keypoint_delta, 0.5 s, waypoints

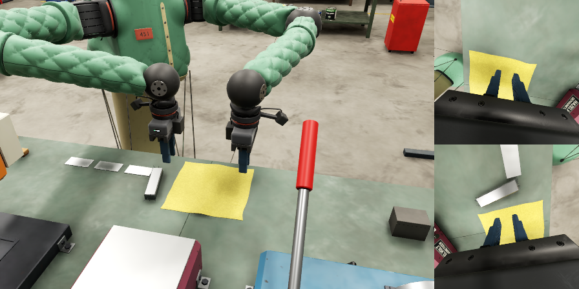R -138 535 789, 0 100 0, 23 0 97, 25. L 61 534 740, 0 100 0, -24 0 -97, 25. Camera 636, -1 54 84, 100 2 0

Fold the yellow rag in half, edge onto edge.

R524567502493499466509499534 L497568513493501465507501532
